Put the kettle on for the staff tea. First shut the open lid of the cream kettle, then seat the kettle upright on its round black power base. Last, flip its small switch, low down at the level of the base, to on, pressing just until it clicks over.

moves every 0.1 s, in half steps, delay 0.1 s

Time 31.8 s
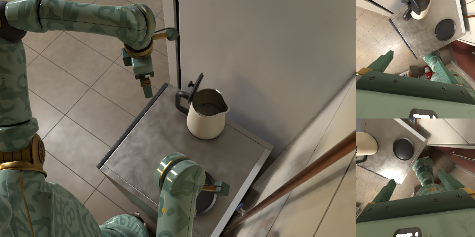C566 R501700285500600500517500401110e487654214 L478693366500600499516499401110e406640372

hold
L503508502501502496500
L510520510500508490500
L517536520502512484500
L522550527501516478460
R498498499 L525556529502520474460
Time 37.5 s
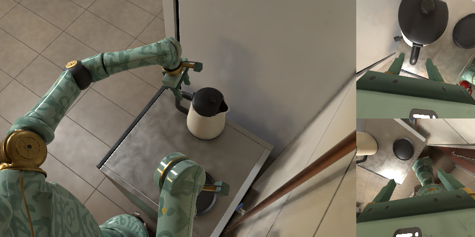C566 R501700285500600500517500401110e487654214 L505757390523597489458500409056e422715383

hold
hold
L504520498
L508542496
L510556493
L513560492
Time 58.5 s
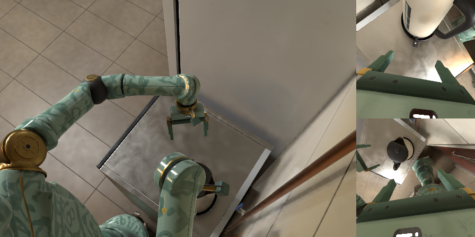C566 R501700285500600500517500401110e487654214 L508769351504590458400500490109e433724375

done
